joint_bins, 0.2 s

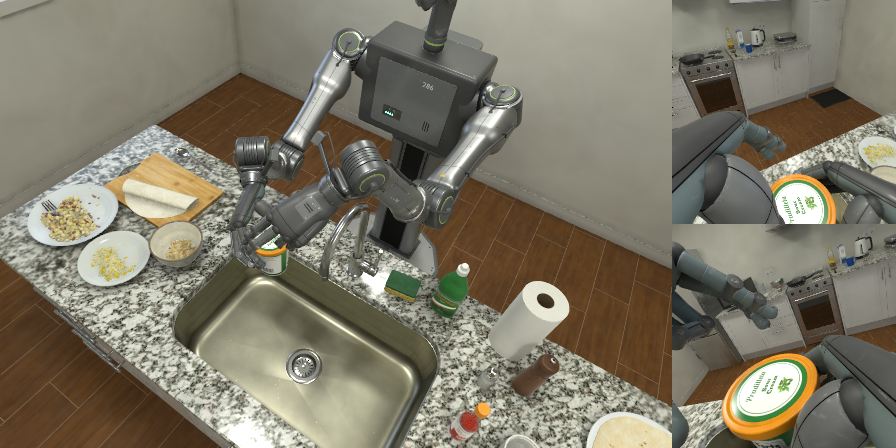R joints 57 7 87 32 -78 58, 829 -4 299, 14 81 -57, 99 -17 0, 68, tips 18 12 148, 24 97 149, 5 98 149, -15 95 144, -32 96 130. L joints 80 12 64 38 -95 32, 831 6 397, -9 -49 -87, -98 17 0, 114, tips 18 13 147, 28 -124 148, 8 -124 149, -12 -48 79, -26 -47 71. Torso joints 774. Camera 1261 377 1090, -57 -30 -77, -54 84 7

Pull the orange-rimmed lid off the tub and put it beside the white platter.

128 128 128 128 128 128 118 128 128 128 128 128 128 128 128 128 128 128 128 128 128 128 121 123 132 123 131 128 255 128 128 128 128 128 128 128 128 128 128 128 128 128 128 128 128
